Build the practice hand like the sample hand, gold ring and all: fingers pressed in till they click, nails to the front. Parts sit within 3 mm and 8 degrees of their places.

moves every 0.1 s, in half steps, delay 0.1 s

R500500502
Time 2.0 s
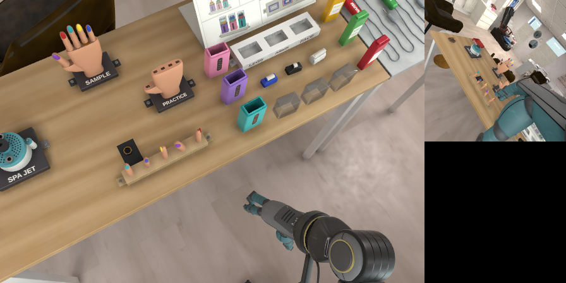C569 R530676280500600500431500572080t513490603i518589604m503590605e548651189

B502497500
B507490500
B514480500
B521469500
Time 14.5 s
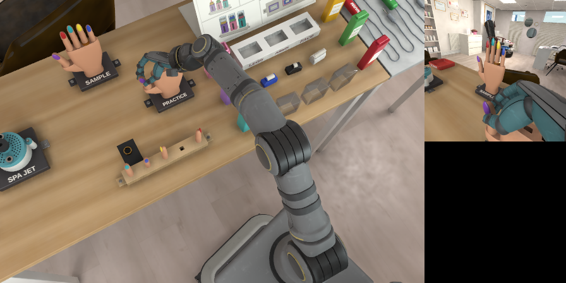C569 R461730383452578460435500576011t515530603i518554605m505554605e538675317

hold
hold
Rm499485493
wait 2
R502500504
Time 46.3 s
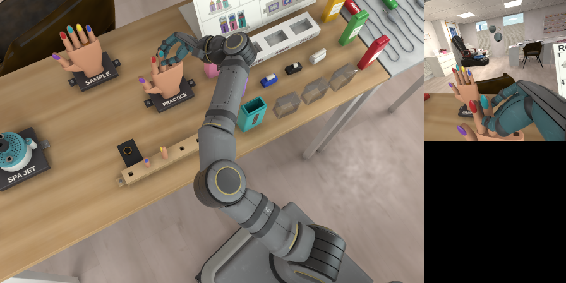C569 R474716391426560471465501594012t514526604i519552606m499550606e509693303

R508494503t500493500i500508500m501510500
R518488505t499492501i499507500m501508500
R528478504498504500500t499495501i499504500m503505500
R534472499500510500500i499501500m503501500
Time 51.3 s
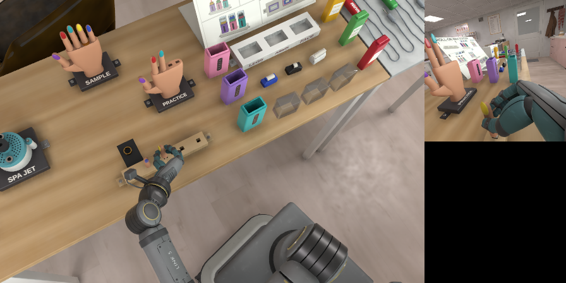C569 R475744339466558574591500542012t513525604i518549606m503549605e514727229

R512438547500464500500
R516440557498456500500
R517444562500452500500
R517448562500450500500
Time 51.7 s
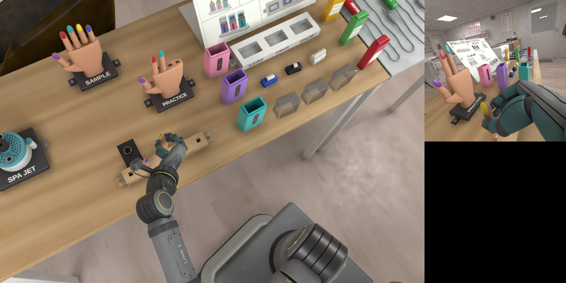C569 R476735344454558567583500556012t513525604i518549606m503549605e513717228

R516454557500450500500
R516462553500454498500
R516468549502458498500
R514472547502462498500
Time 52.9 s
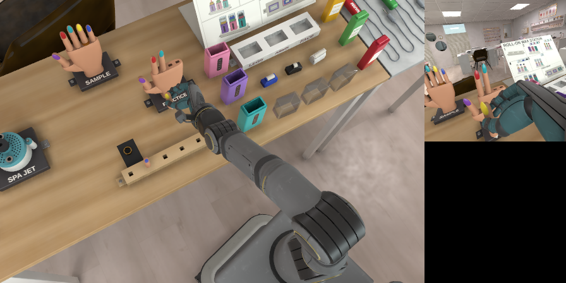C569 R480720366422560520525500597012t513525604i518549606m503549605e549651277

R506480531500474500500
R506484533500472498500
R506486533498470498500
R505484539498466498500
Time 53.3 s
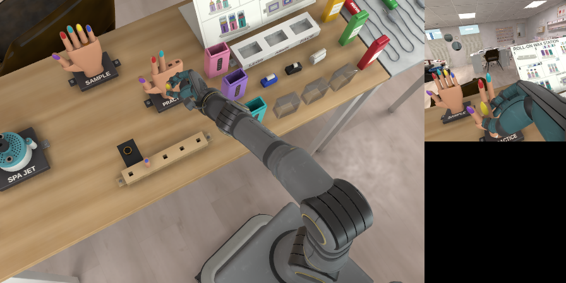C569 R480715371420559510511499599012t513525604i518549606m503549605e552652282

R504480548498460498500
R505476563498454498500
R505476571498450498500
R502478576498452496500t502504499
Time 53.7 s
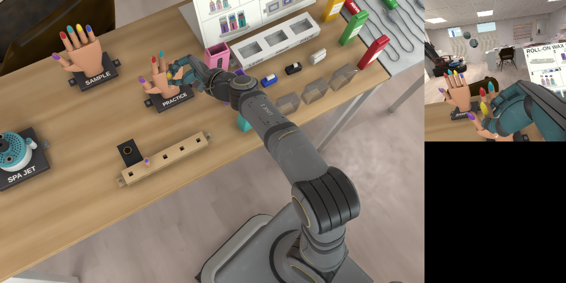C569 R481712377420560493491499600012t513525604i518549606m503549605e548654288

R498482578498454498500
R493492570500462498500
R488502557500472500500
R487506539
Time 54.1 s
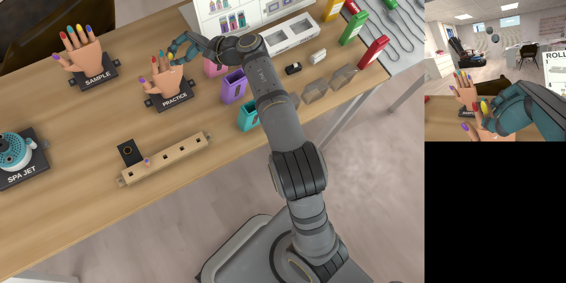C569 R481709389425561473466500594012t514525604i518550606m503549605e540662303

R490504521500492500500
hold
hold
R500500500
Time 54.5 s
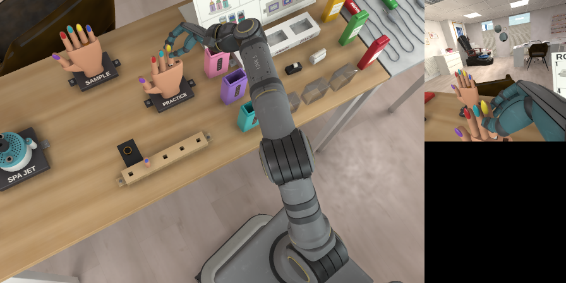C569 R479710394428561467459500591011t514525604i518550606m503549605e538668310

hold
hold
Rt500503500
hold
R500498500
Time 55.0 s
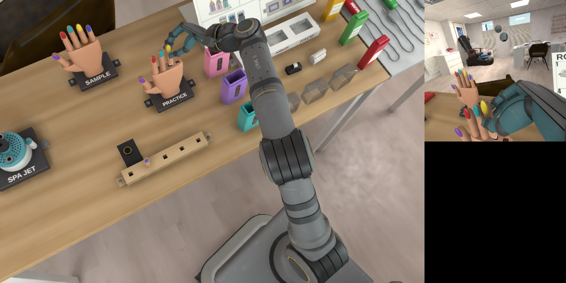C569 R479710394428561467459500591012t514525605i518550606m503549605e538668310

hold
hold
R500502502500500502500
R500506504496500504500
R500508506496500506500
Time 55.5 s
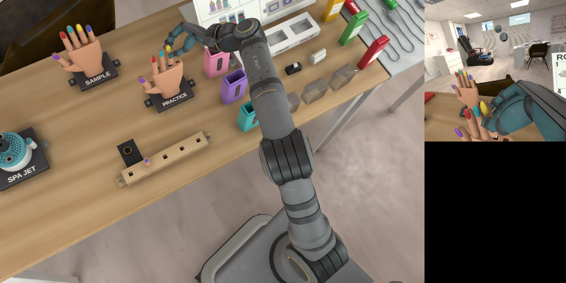C569 R479710394428561467459500591012t513525605i518550606m503549605e538668310

R500508504496500504500
R502506504
R502506502
R500508500
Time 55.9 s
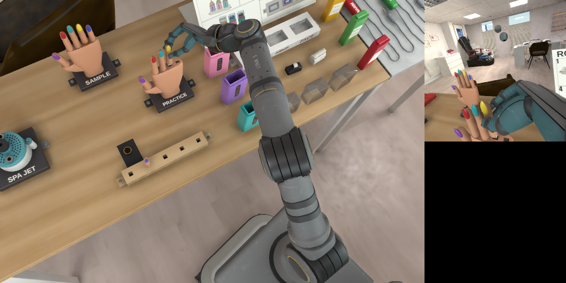C569 R479711394427559466459501591012t513525605i518550606m503549605e538669311

R500508500
R500510500
R500510500
R500510500
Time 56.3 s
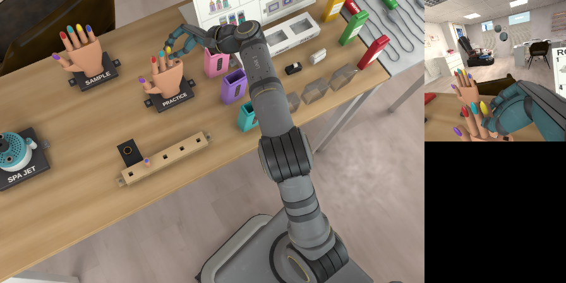C569 R479712394427559466459501591012t513525605i518550606m503549605e538669312

R500510500
R500510500
hold
hold
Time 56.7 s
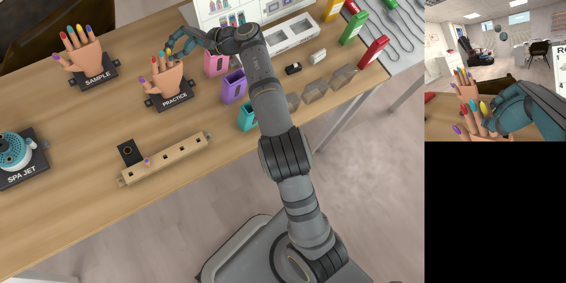C569 R479714394427559466459501591012t513525605i518550606m503549605e538670312

Rt499504499
hold
hold
R500502500t501513495i499491496m501496498
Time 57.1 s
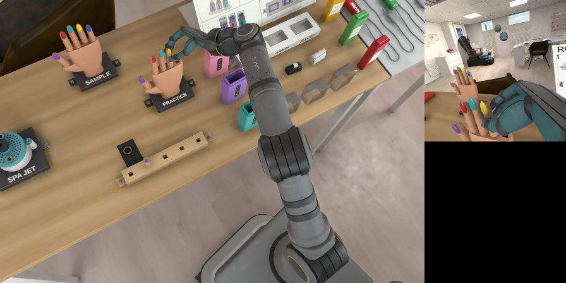C569 R479714394427559466459501591011t513525605i518550606m503549605e538670312

R500506500500498500500t503527488i499482492m501491496
R502510498500496500500t506538477i498474485m501486493
R502512498t506539476i496474485
R500512498500496500500i493474485m500485492
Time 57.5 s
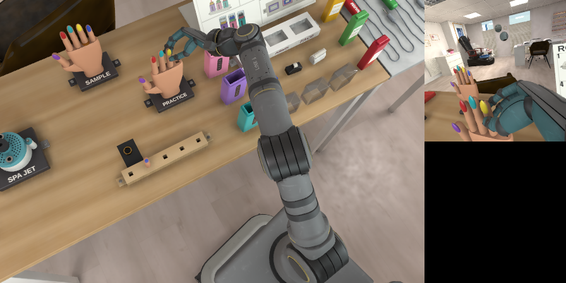C569 R479715394427559465458501591008t513528604i523548605m504549605e537670312

R500516498i496472484m499484492
R500522500i497471483m500483491
R500524500
R498528500m497484492
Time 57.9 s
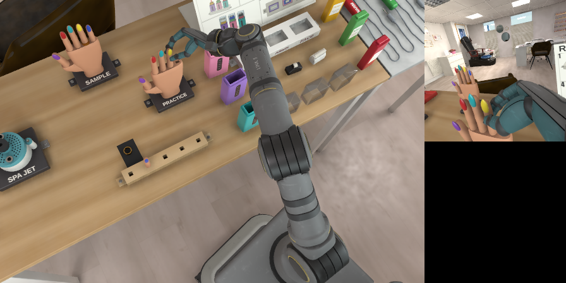C569 R479715394427558465457500590008t513529603i519549605m507550605e538670313

R500530498
R500534498
R498534498
R498536498
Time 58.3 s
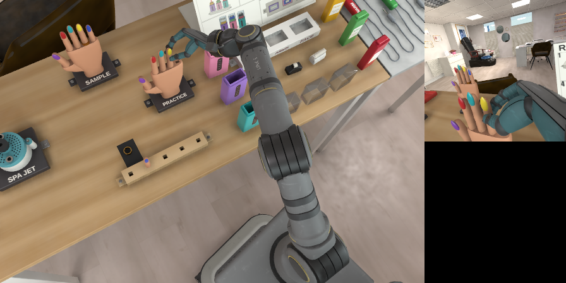C569 R480716394427558465457500590008t516530603i519550606m508550606e538671313

R498502502500500500500
hold
hold
R498502502
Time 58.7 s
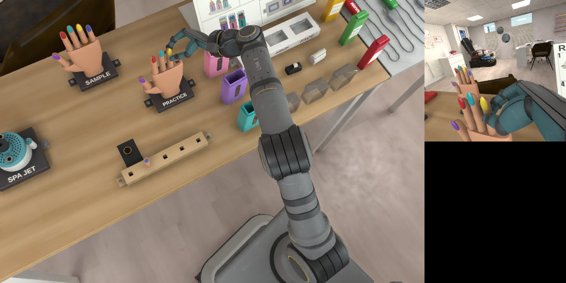C569 R480716394426558465457499590008t516530603i519550606m508550606e538671313

hold
hold
R498500502
R498496502
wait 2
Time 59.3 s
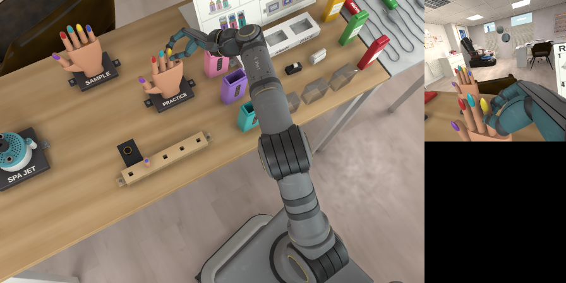C569 R479716394427558465457500590008t515529603i519550606m508549606e538671313

hold
R500498500t503530485i498477489m496487494
R500500500t501511496i499492497m498496498
Rt501500500i500501500m501501500
Rt501499500i501501500
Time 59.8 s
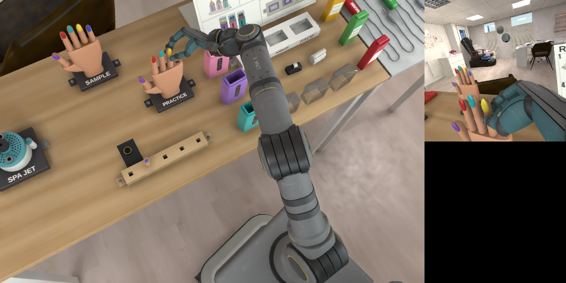C569 R479716394427558465457499590009t514528603i518551606m505549605e538671313

Rt500499500i500501500m502502500
Rt500499500i500502500m501503500
R502492502t500495500i500506499m501506500
R508484505t499489500i500510499m500511500
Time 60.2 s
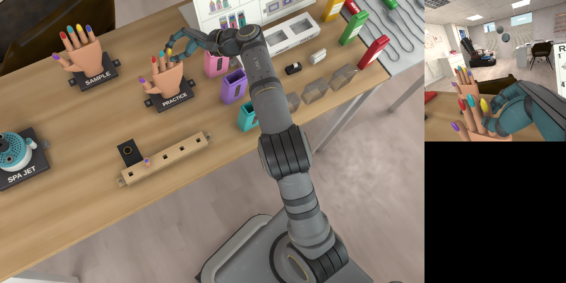C569 R479716394426558465457500590014t514526604i519553606m508552605e538671313

R513474507500504500500m498509500
R519470510500510500500t499495501i499505500m497505500
R521480510500522500500i499501500
R521498510500532500500m497500500
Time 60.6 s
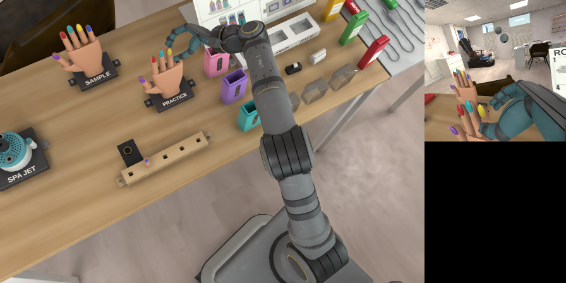C569 R481712396425558467459499591033t513516604i518562605m506562606e539670313

R525518512498540500500
R527530510498540500500
R521526508498530498500
hold
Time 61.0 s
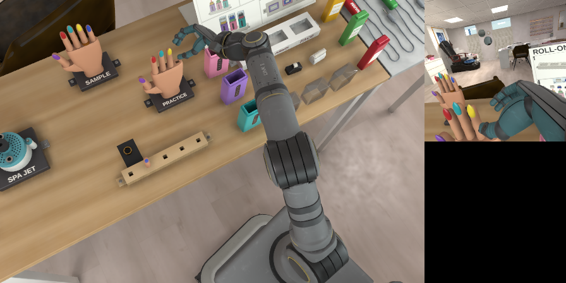C569 R485714398420558482479500598032t513517605i518562605m503562606e539665308

hold
R502502502
hold
hold
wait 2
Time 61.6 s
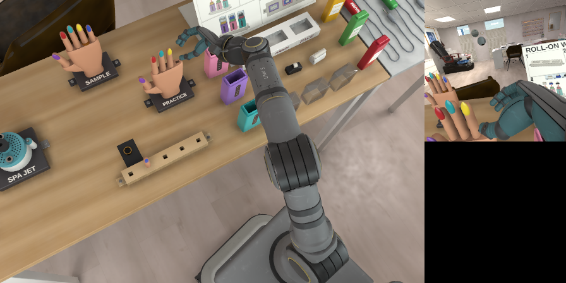C569 R486716398420558486483501599032t513517605i518562605m503562606e539664306

Rt499497500i499504501m500496498
Rt499489501i498513502m501485489
Rt499480500i496521500m501477474
Rt500477498i496522497m501480466
Rt500482498m501490472
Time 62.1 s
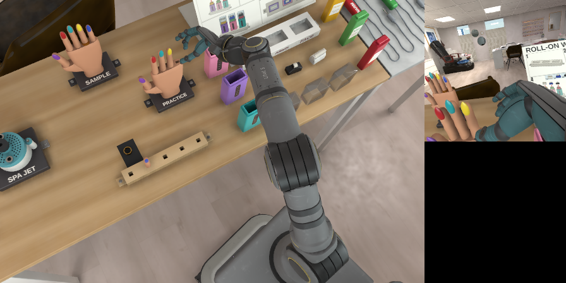C569 R486716398420558486483501599044t512503606i515578607m504542587e539664306

Rm501497485
Rm501498494
Rm500500496
hold
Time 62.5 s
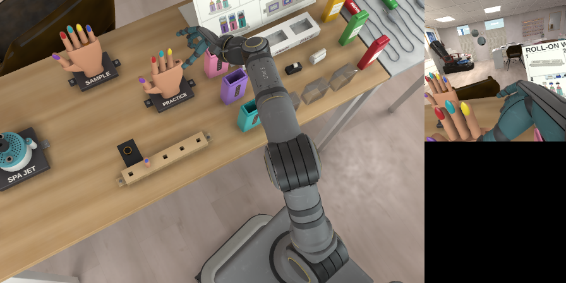C569 R486716398420558486483501599059t513490603i513589604m505535565e539664306

Rm500501498
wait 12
R504500476t500506501i499495501
R506502450t500513502i499488502
R506506416t500517501i500483501
R504512394t500514501i500486501
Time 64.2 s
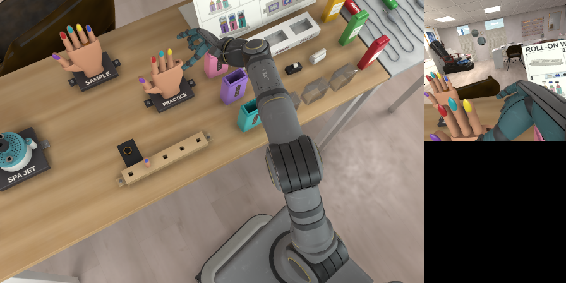C569 R487716396420558486484501599052t513495604i512583605m505537563e540663304

R495522379500500502500t500512500i500489500
R486532373t500503500i500497500
R472544373t501513499i501489499m500500498
R459556381500498500500t500501500i500498500m500500499
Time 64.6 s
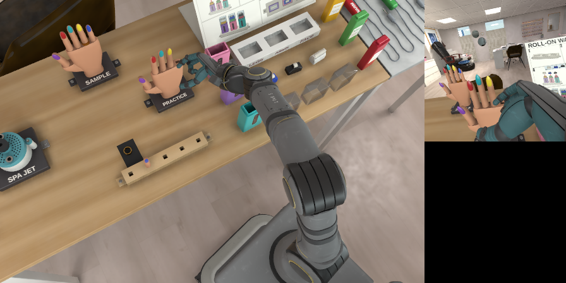C569 R486719378419558487484500599030t512510605i512568606m505537563e547655293

R446566394t500503500i500496500
R435576405t501508499i501490499
R424582418t502524494i503475493m500500498
R417588429t500502500i500498500m500500501
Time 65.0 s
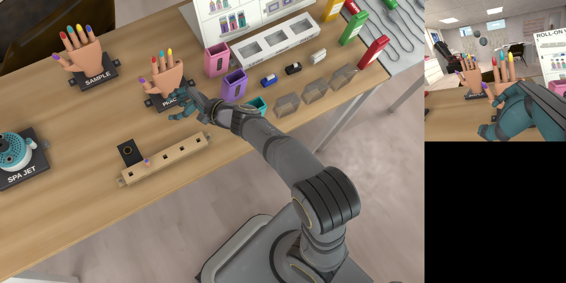C569 R478728360419557486483500599021t513515604i513561605m505537562e548653287

R412590443500500500500t499493501i499510501m500500501
R409592453i498515503e403544513
R410588465
R418584474
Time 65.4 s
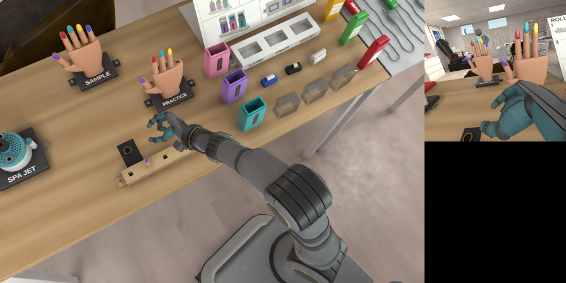C569 R465742350419557486483500599017t513518604i513560605m505536562e537658289

R429570483
R443558488
R458546493
R470536496
